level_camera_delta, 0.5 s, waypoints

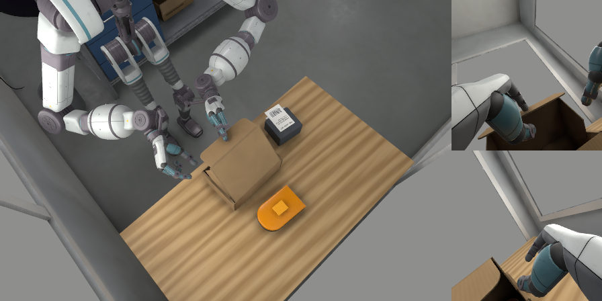R -195 1109 397, 85 42 -33, -29 -16 -94, 23, tips 21 28 153, 23 87 155, 9 55 88. L -65 1084 515, 35 40 -85, -16 92 37, 18, tips 21 -32 153, 22 -86 155, 9 -55 93. Base. Camera 1287, -5 92 39, 100 5 0

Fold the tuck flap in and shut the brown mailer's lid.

R525433469527471520523t500485500i499516499m500500504 L500501499500500500501t500499500i500502500m500500500 B500500500
